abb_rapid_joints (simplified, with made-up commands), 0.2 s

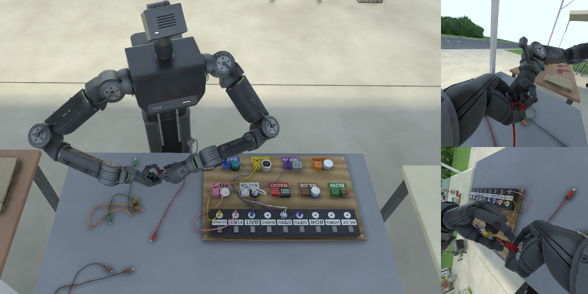R joints 14 66 -35 127 106 -55 71, 323 -107 214, -50 86 -12, 58 23 -78, 2, tips 15 28 90, 16 48 92, 6 38 53, -9 36 47, -18 35 43. L joints 45 29 -63 115 85 -49 28, 343 -102 233, -59 -53 -62, -61 79 -9, 15, tips 13 -20 104, 13 -58 105, 5 -37 63, -9 -34 55, -18 -33 50. Torso joints 811. Base. Camera 1162 -169 1436, -57 21 -79, 31 95 3
T_ROB_R: MoveAbsJ [14.3,65.6,-34.8,127.1,105.8,-54.8,71.0], v10, fine, tool0;
T_ROB_R: g_MoveTo 2.3;
T_ROB_R: Set_thumb [15.2,28.1,90.1];
T_ROB_R: Set_index [15.8,48.4,91.9];
T_ROB_R: Set_middle [5.7,37.7,52.7];
T_ROB_R: Set_ring [-8.9,35.9,47.2];
T_ROB_R: Set_little [-18.3,34.8,42.6];
T_ROB_L: MoveAbsJ [44.6,28.5,-62.8,114.7,84.8,-48.6,27.6], v10, fine, tool0;
T_ROB_L: g_MoveTo 15.0;
T_ROB_L: Set_thumb [12.8,-19.9,104.4];
T_ROB_L: Set_index [12.7,-58.4,105.4];
T_ROB_L: Set_middle [5.2,-36.6,62.5];
T_ROB_L: Set_ring [-8.5,-33.7,55.2];
T_ROB_L: Set_little [-18.1,-33.1,49.9];
Set_torso [811.0];
Set_base [0.0,0.0,0.0];

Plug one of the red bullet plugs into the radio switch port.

T_ROB_R: MoveAbsJ [14.3,65.5,-34.8,127.1,105.8,-54.8,70.9], v10, fine, tool0;
T_ROB_R: g_MoveTo 0.0;
T_ROB_R: Set_thumb [16.3,35.3,87.1];
T_ROB_R: Set_index [16.8,41.4,87.8];
T_ROB_R: Set_ring [-9.1,36.2,47.1];
T_ROB_R: Set_little [-17.9,34.8,42.6];
T_ROB_L: MoveAbsJ [44.4,28.3,-64.3,114.9,83.5,-47.2,28.2], v40, fine, tool0;
T_ROB_L: Set_thumb [12.9,-19.3,104.3];
T_ROB_L: Set_index [12.3,-58.9,104.8];
T_ROB_L: Set_middle [5.1,-36.5,62.4];
T_ROB_L: Set_ring [-8.7,-33.5,54.5];
T_ROB_L: Set_little [-17.6,-33.2,49.2];
